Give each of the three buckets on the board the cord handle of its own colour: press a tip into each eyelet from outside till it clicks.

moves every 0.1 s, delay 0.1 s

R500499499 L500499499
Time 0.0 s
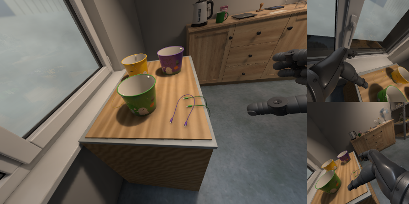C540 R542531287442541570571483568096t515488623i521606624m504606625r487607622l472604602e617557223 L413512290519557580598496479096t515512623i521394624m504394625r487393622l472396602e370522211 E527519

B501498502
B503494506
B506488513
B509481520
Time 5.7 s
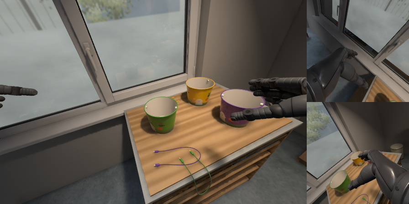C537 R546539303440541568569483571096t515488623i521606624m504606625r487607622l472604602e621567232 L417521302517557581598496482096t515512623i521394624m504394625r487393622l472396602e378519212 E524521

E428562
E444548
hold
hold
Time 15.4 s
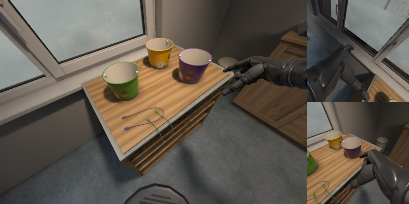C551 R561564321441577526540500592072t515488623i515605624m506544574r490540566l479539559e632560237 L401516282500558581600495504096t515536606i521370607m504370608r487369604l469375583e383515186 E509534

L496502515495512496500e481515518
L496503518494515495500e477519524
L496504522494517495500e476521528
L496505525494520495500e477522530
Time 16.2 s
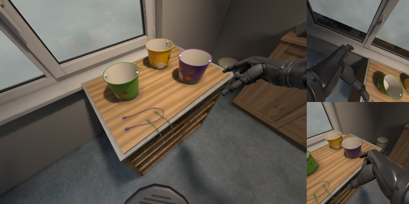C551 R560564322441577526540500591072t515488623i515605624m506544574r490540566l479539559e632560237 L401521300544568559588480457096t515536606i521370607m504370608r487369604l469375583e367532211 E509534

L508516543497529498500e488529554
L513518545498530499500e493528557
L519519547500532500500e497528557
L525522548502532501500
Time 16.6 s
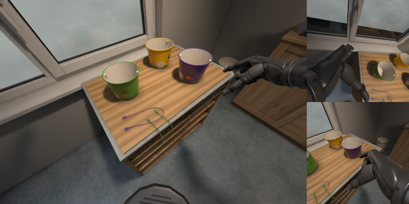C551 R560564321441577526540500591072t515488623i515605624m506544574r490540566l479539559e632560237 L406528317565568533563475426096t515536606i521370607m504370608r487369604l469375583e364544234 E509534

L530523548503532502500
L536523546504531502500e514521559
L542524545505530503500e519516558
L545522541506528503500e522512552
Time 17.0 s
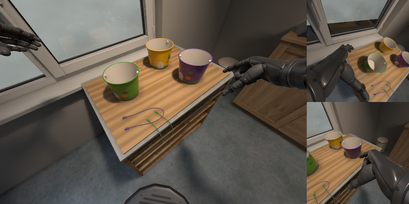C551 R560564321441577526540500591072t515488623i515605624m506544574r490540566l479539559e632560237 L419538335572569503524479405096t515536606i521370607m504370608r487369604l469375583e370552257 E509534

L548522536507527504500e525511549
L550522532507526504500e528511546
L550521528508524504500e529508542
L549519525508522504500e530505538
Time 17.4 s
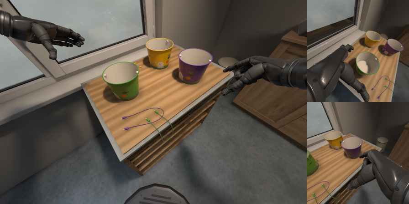C551 R560564321441577526540500591072t515488623i515605624m506544574r490540566l479539559e632560236 L438547349566573483488488401096t515536606i521370607m504370608r487369604l469375583e381556276 E509534

L545516520507520504500e528503531
L541514515507517504500e527502528
L536512511506515503500e524502523
L530509509505512503500e521501518
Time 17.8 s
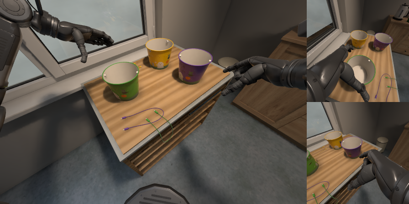C551 R560564321441577526540500591072t515488623i515605624m506544574r490540566l479539559e632560236 L455555357556579474462496408096t515536606i521370607m504370608r487369604l469375583e392557287 E509534

L524507506504509502500e517500514
L517504504504506501500e512500510
L510503501502504501500e507500505
hold
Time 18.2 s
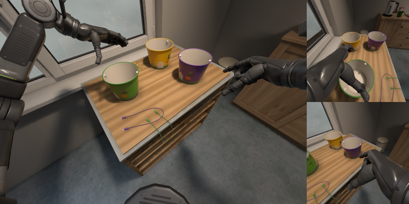C551 R560564321441577526540500591072t515488623i515605624m506544574r490540566l479539559e632560236 L464558359550582471451500413096t515536606i521370607m504370608r487369604l469375583e397557291 E509534

L500499499500500500500
hold
hold
hold
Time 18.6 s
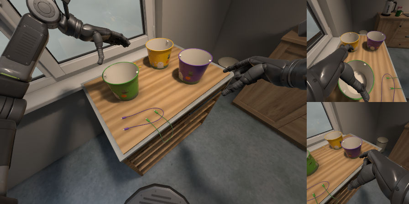C551 R560564321441577526540500591072t515488623i515605624m506544574r490540566l479539559e632560236 L465558359550582471450500413096t515536606i521370607m504370608r487369604l469375583e397557292 E509534

hold
L500498498
hold
hold
hold
R500499499
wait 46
R492502499499502498500t500502501i500492502 L500503498501498500500t500498502i500502502m500502502r500502502l501502503
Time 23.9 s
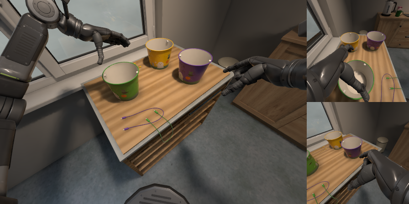C551 R560564321441577526540500592072t515488623i515605624m506544574r490540566l479539559e632560236 L465558359550582471450500413096t515536606i521370607m504370608r487369604l469375583e397557291 E509534

R482507499498503496500t500507502i500487502 L500509498501495500500t500493508i500508507m500508507r500508507l502507508
R467513500497505493500t500512501i500484497 L500517497500492500500t500488510i500512510m500512510r500512510l502510511
R456518501495507490500t500513500i500488493e470500554 L501521496500490500500t500490508i500512509m500512509r500512509l502510510
R447521501494508487500t500509500i500490486e457496566 L501519496500491500500t500492505i500513509m500512509r500513508l501511509
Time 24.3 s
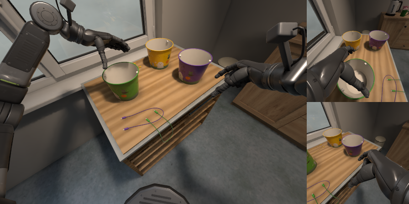C551 R549570322450582526546501589051t515499626i515587622m506544574r490540566l479539559e625561250 L465564358552582476459500409096t515526615i521382616m504381618r487381614l472385594e393560288 E509534

R444522501493509486500i501489486e446495568 L500513496501493499500i500512507m500512507r500512507l500510508
R443523501493509487500t500502496i501490490e439497563 L500506497t500496502i500506503m500506503r500505503l500504503
R444524501493509489500t500507491i501490496e437490553 Lt500496502i500504502m500505502r500504502l500503502
R447528499494509491500t500512483i501490500e442481541 Lt500494503i500502501m500502501r500502501
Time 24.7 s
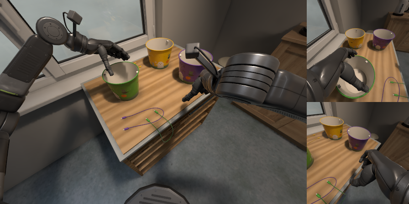C551 R528579322467592522557500582037t515507621i516573608m506544574r490540566l479539559e603558275 L465568357554582480465501406096t515519619i521392623m504392624r487391620l472393601e390562285 E509534

R452532497495509493500t501511485i501495500e446475532 L501499499t500497501
R458538495496509494500t501509491i501495500e449477525 L501499499t500484503i500511503m500506501
R465543494496508495500t501509497e453490519 Lt500497502i500500501m500500501
R472542494497507496500t501511499e459506513 Lt500487504i500505502m500503501
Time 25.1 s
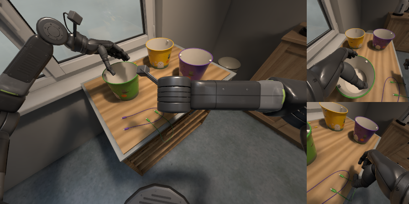C551 R511595321479596519567500575019t516521607i518566608m506544574r490540566l479539559e582550286 L465568357554582480465501406096t515508623i521399625m504396626r488393621l472395602e391562285 E509534

R479538494497506497500t500504499i500494498m500500499r500500499l500500499e467516508 Lt500505500i500495499m500497500
R487528495498504498500t500499500i500499500m500500501r499500500l500499500 Lm500498499
R494518497t501501500m500500501r499500500
R499508498t501503500r500500501l500500501
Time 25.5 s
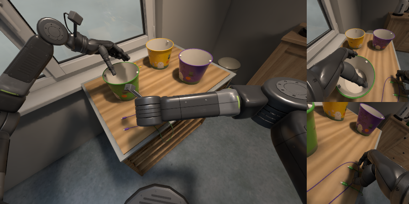C551 R505608320483597518571500570014t517525606i518564608m506544574r490540566l479539559e573556288 L466568358554582480465501406096t515513623i521394624m504393625r488393621l472395602e391562285 E509534

hold
Rt500508497i501492496m500500498r500500498l500501499
Rt500501500i500501500m500500499r500500499l501500500
Rm500500501
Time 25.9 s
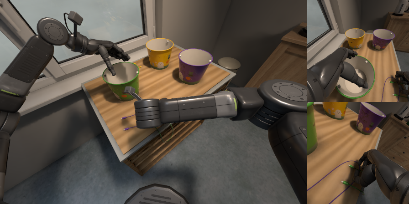C551 R505609320483597518571500571006t518532605i518560606m506544573r490540565l479539559e573556288 L466568358554582480465501406096t515513623i521394624m504393625r488393621l472395602e391562285 E509534

Ri499504502m500500501r500500501l500500501
hold
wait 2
R501501502 L501502499
R500504505 L501507499499499501500
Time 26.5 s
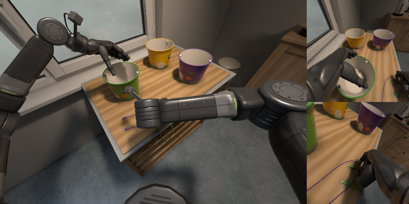C551 R505609320483597517571500571010t518529606i517564608m506544574r490540566l478539560e573557288 L466568358554582480465501406096t515513623i521394624m504393625r488393621l472395602e391563285 E509534

R498508509499501500500 L501515500
R496510510 L501521500
R497512508 L501524499500499500500
R499512505 L501524498
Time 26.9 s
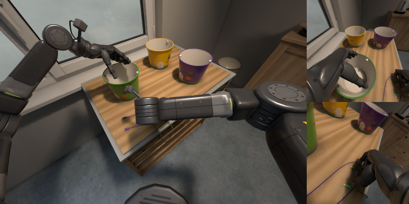C551 R504612324483597517571501570010t518529606i517564608m506544574r490540566l478539560e571559288 L466575358554582480465500406096t515513623i521394624m504393625r488393621l472395602e390566284 E509534

R500509502 L501522499
R500506500 L501521499
L500516499
L500511499
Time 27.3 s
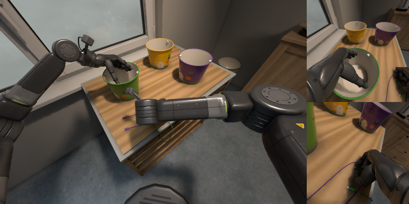C551 R503616325483597517571500570010t518529606i518564608m506544574r490540566l478539560e571560288 L466584358554582480466500406096t515513623i521394624m504393625r488393621l472395602e389569282 E509534

L501505499
L501501499
R501502499500500500500t500500501
hold
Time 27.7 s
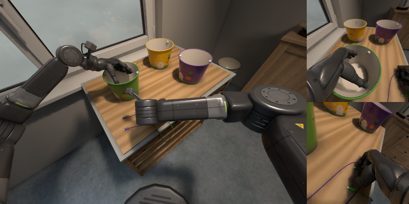C551 R503616325483597517571500570010t517529606i518564608m506544574r490540566l478539560e571560289 L466587358554582480466500406096t515513623i521394624m504393625r488393621l472395602e389570282 E509534

hold
Ri500501500
hold
L502498500
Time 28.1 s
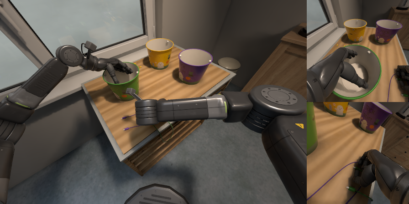C551 R503616325483597517571500570010t518530606i518565607m506544574r490540566l478539560e571561289 L466587358554582480466500406096t515513623i521394624m504393625r488393621l472395602e389570282 E509534

hold
R501502499i500500501
Rt500499502
hold
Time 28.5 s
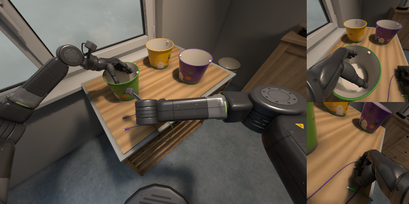C551 R503616325483597517571500570010t518530606i518565607m506544574r490540566l478539560e571561289 L466587358554582480466500406096t515513623i521394624m504393625r488393621l472395602e389570282 E509534

hold
hold
hold
Rt500502501i500497500 Lt500502498i500497498m500497498r500497499l500498498
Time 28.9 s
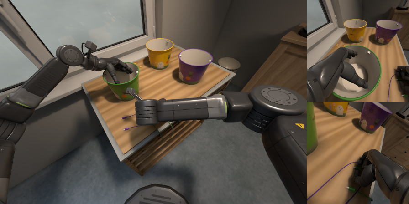C551 R503615325483597517571500570010t518530606i518565608m506544574r490540566l478539560e571561289 L466587358554582480466500406096t515513623i521394624m504393625r488393621l472395602e389570282 E509534

Rt500504500i500495500 Lt500508495i500489494m500492495r500492495l500493495
Lt500512493i500486491m500487492r500489493l500490493
Rt500504500i501495500 Lt497515491i500483489m500485490r500487491l500490492
Ri501495500 Lt497513493i500488491m500488492l499492493
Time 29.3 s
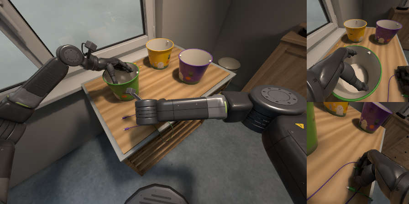C551 R503616325483597517571500570005t518533606i518561608m506543574r490540566l478539560e571561289 L466587358554582480466499406096t514518619i521384619m504385619r487383615l472388597e389570282 E509534

Lt500517490i500491493m500488493r500494496l499493493
Rt499502500i500495500 Lt502522486i501492493m500488493r500493495l498493493
Rt499503500i500496500 Lt503526483i501492494m500488493r500493495l498493493
Rt500499500i499500500 Lt504529480i501492494m500487492l498492492
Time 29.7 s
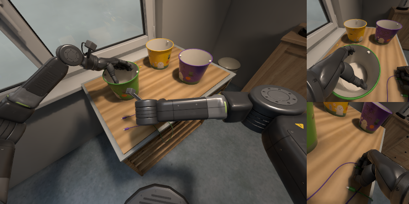C551 R503616325483597517571500570000t518535606i519556608m506543574r490540566l478539560e571561289 L466586358554582480466499406096t512513621i520379613m504382615r488378611l472384593e389570282 E509534

Rt501508496i502492495m500500499r500500498l501500498 Lt503533477m499486492r499493495
Rt502517490i504484489m500500497r500500497 Lt504521488i501496498m499493498r499496498l498494494
Rt503523485i505479484m500500497r500500497l501500497 Lt503510495i501503503m499497500r499497498l498495495
Ri504479485m500500497r500500497 Lt503502499i501506504m500499500
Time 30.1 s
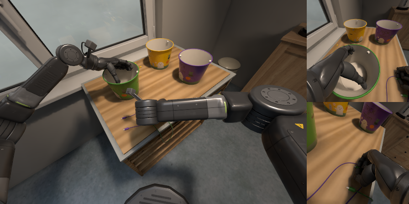C551 R503616325483597517571500570000t518537605i519554606m506544572r490540564l479539558e571561289 L466586358554582480466499406096t512512621i520378612m504381615r488377610l472383593e389570283 E509534

Rm500500497r500500497l501500497 Lt503507496i500504503m500498499
Rt503522486i505479485m500500497r500500497 Lt502510495i500499500m500498499r500498499l499496496
Rt503522485m500500497r500500497l500500498 L501500499t501513494m500498499
Ri505478484m500500497r500501497l500500498 Lt502515493i500497498m500498499
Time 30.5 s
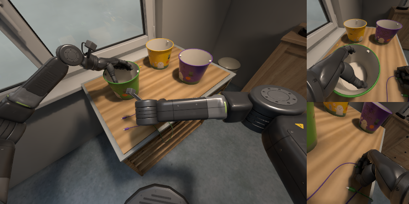C551 R503616325483597517571500570000t518537605i519554607m506544568r490540561l479539555e571561289 L466586358554582480466499406096t513512621i521381615m504379614r488376610l472383592e389570282 E509534

Lt502516493
Rt503523484m500500497r500501498l500501498 Lt502516493i500498499m500497499
L501500499t502517493i500498499
L501501499
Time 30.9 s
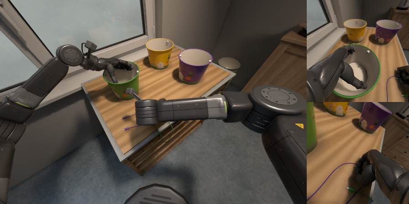C551 R503616325483597518571500570000t518537605i519554607m506544565r490541558l479540553e571561288 L466587358554582480466499406096t513513620i521378613m505380615r488377610l472383593e389570282 E509534

Ri505478483m500501498r500501499l500501499
L501502499
Lt502518491
Rr499501499l500501499
hold
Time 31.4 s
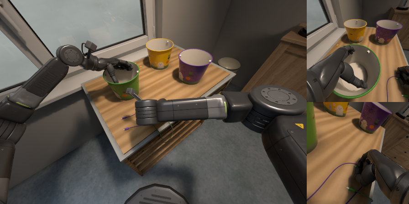C551 R503616325483597518571500570000t518537605i519554607m506545562r490542557l478541551e571561289 L466587359554582480466500406096t513512621i521378613m505380615r488377611l472384593e389570282 E509534

L501502498
Li500498499m499495498
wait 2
R499497498499499500500 L500497497500502500500
R497490499499498500500e498492502 L499492493500504500500
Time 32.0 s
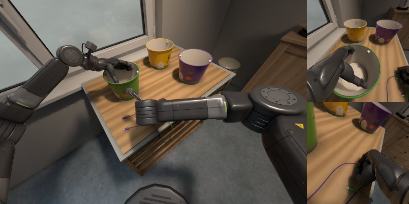C551 R503616325483597517571500570000t518537605i519554608m506545562r490542556l478542551e571560289 L466587358554582480466499406096t514512621i521378613m505380615r488377611l472384593e389570282 E509534

R491476501499494500500e496483503 L495485485501509500500e495493497
R486463503499490499500t502520487i504480486m500501500r500501499e495476502 L492482477501514500500
R480452504499485498500t502516490i504484489m500501499l500500499e492472502 L488486469501519500500
R475449506499482498500t501512494i502488493r500501499e490470501 L487495465500522500500
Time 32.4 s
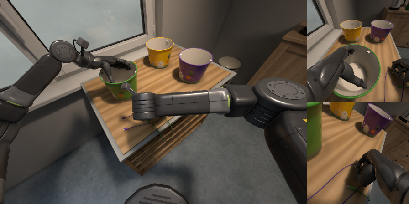C551 R499605326483598514564500577000t518537606i519553608m506545562r490543555l478542551e569551289 L463582351550582473453500412096t512512621i521378613m505380615r488377611l472384593e386567280 E509534

R470453507498481498500e486473501 L487503467500522500500
R469458508498482498500l501500500e482476500 L489507472500519500500
R473473506499486499500e483486500 L493512480499513500500
R480484505500490500500 L496511489499507500500
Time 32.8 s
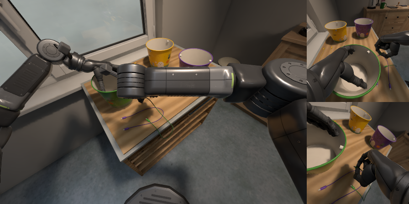C551 R487587329483598507543501590000t518537606i520553609m506546561r490543555l478542550e562542289 L458584339541582461431500428096t512512621i521378613m505380615r488377611l472384593e384568276 E509534

R490494502500495500500t502514492i502487491m500500501r500500501l500500501 L499510495
R497497500500498500500t502512493i502488492 L500506498500501500500
hold
hold
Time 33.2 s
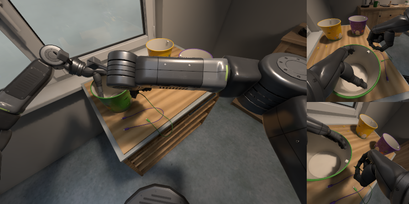C551 R483585330483598506537501593000t518537606i519553608m506546562r490543556l478542551e560541290 L457587337540582459428500431096t513512621i521378613m505380615r488377611l472384593e384569276 E509534

Rt501512493
hold
hold
hold
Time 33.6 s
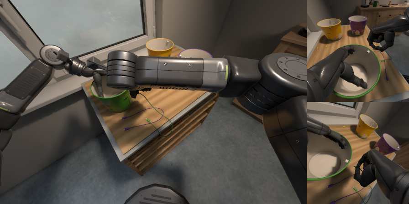C551 R483585330483598506537501593000t518537606i519553608m506546562r490543556l478542551e560541290 L457587337539582458427500431096t513512621i521378613m505380615r488377611l472384593e384569276 E509534

R501499499
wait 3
R496498502500499499500
R492496504500497499500
R490496505
R491498504
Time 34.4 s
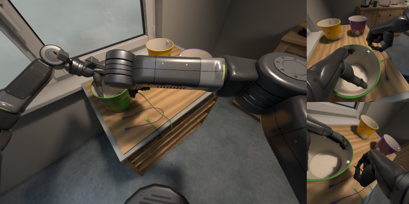C551 R481585331484599505534500594000t518537606i519553608m506546562r490543556l478542551e558541290 L457587337539582458427500431096t513512621i521378613m505380615r488377611l472384593e384569276 E509534

R492499502
R494499501
R497498500
R499497500
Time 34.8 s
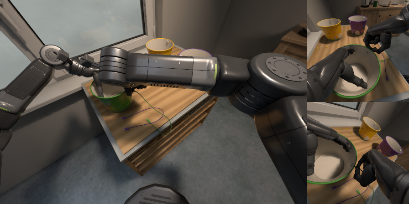C551 R478585333484599505534500594000t517537606i519554609m506546562r490543556l478542551e555541290 L457587337539582458427500431096t513512621i521378613m505380615r488377611l472384593e384569276 E509534

R499497500
R499497500
R498498500t502514492i503487491
R497499500t503516490i504485489
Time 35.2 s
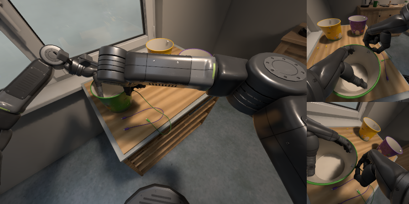C551 R478584333484599505534501594000t517537606i519554609m506546562r490543556l478542551e554541290 L456587337539582458427500431096t513512621i521378613m505380615r488377611l472384593e384569276 E509534

R494499500t503518489i504483488
R492499500500499500500t504520487i505481486
R491499501t504522485i505479483 L503503498
R490500501t506524483i506477481
